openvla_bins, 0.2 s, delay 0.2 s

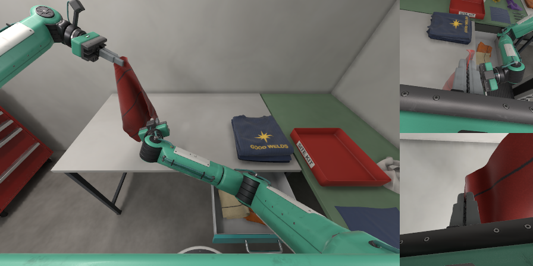R -199 -54 670, -19 -52 84, -96 28 -4, 2. L -279 -252 515, 87 39 30, -7 70 -71, 2. Base. Head 0 45. Camera 1468, 0 -70 -71

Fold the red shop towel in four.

140 128 122 118 129 110 1 123 134 127 128 134 123 6 128 128 128 128 128
